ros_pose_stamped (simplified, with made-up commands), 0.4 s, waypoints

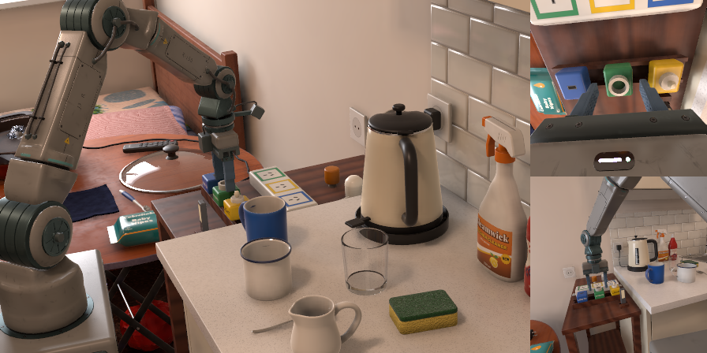R 457 350 59, 0 0 -100, 12 -99 0, 64. Camera 166 -1399 814, 20 90 -39, 97 -24 -7
pose: {position: {x: 0.4571, y: 0.3505, z: 0.0592}, orientation: {x: -0.998, y: -0.059, z: -0.001, w: 0.002}}
gripper: {position: 0.0640}

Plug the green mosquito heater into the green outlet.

pose: {position: {x: 0.4582, y: 0.3497, z: 0.0270}, orientation: {x: -0.998, y: -0.059, z: -0.003, w: 0.004}}
